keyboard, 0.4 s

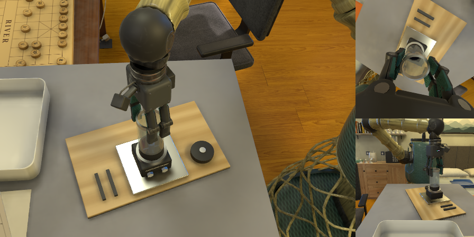R -16 639 441, 3 100 -5, -52 6 85, 56. Camera 813, 5 81 58, 100 -7 0

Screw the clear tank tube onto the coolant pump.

> d4 f2 s5 i2 j1 x7
